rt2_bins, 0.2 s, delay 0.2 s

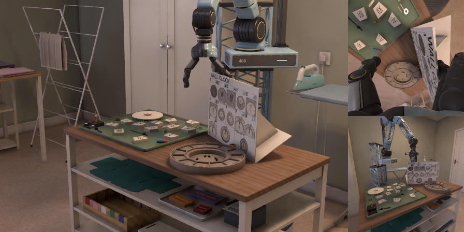R 529 -297 266, 0 2 -100, 4 100 2, 147, tips 0 -79 176, 30 121 160, 0 91 178, -30 124 157. Base. Camera 2712 -591 708, -96 7 -26, 7 100 0

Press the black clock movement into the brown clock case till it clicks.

0 108 88 115 129 128 117 25 128 129 128 128 128 128 128 128 128 128 128 128 128 128 128
